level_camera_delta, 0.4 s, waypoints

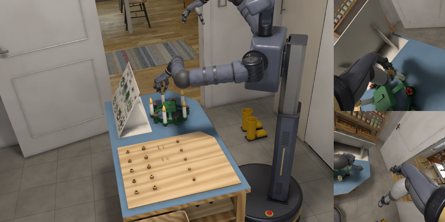R 104 680 2013, 0 100 0, -93 0 36, 96, tips 15 -12 123, 21 106 124, 4 106 125, -13 107 122, -28 104 102. L -109 1037 1859, 0 100 0, 99 0 -12, 10, tips 14 -34 124, 24 -58 125, 6 -60 125, -10 -43 56, -22 -42 51. Base. Camera 1161, -4 54 84, 100 8 0

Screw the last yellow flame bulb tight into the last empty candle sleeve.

R500500500 L500502500500500500490t503488496i499507498m500505498r500500500l500500500 B500500500
